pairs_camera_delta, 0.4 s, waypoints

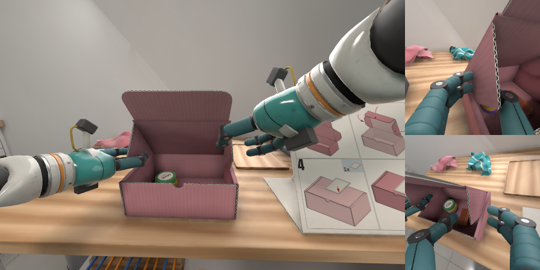R 71 20 285, -39 41 83, 92 11 38, 53, tips 0 -36 146, 12 34 146, -12 34 146. L -158 53 356, 38 -2 92, 92 6 -38, 0, tips 0 10 145, 12 -5 145, -12 -5 145. Base. Head 0 15. Camera 251, 0 -97 -26

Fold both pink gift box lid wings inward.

R: position x=+15 y=-45 z=-5 rotation rx=-2.2 ry=-6.4 rz=-10.4 grip=+2 thumb thumb_x=+0 thumb_y=-1 thumb_z=+0 index index_x=+0 index_y=+1 index_z=+0 middle middle_x=+0 middle_y=+1 middle_z=+0 | L: position x=+1 y=+5 z=+1 rotation rx=-0.4 ry=+0.3 rz=+0.5 thumb thumb_x=+0 thumb_y=-25 thumb_z=-16 index index_x=+0 index_y=+20 index_z=-10 middle middle_x=+0 middle_y=+15 middle_z=-7 | base forward=+0 left=+0 turn_left=+0.0
